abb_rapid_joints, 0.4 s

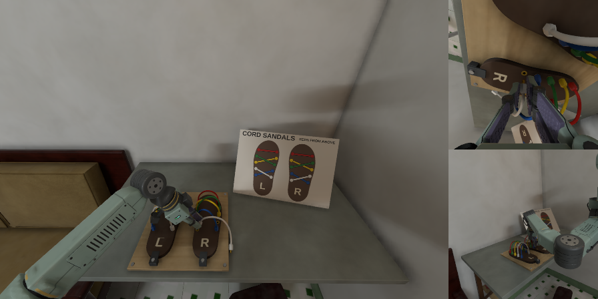R joints -96 80 81 125 77 83 -143, 591 131 76, 17 -39 -90, 91 42 -1, 12. Torso joints 618. Base. Camera 245 6 608, 84 6 -54, 7 -100 0
MoveAbsJ [-96.4,80.3,81.2,125.0,77.4,82.9,-142.9], vmax, fine, tool0;
g_MoveTo 11.8;
Set_torso [617.9];
Set_base [0.0,0.0,0.0];

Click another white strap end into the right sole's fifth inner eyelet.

MoveAbsJ [-96.6,79.9,82.1,124.5,78.4,82.5,-142.2], vmax, fine, tool0;
g_MoveTo 0.0;
Set_base [-0.2,0.0,0.0];
